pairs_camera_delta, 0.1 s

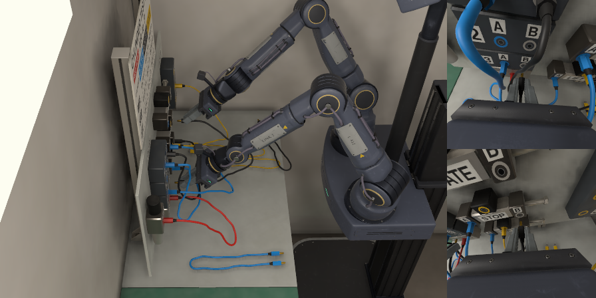R -121 -103 1843, -75 53 41, 1 -60 80, 13. L -121 102 1715, -74 46 49, -1 -74 67, 12. Base. Camera 1466, 0 -71 -71

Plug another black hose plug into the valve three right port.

R: position x=+0 y=+0 z=+0 grip=-13 | L: position x=-2 y=+0 z=+1 rotation rx=-0.1 ry=-0.1 rz=-0.1 grip=-11 | base forward=+0 left=+0 turn_left=+0.0
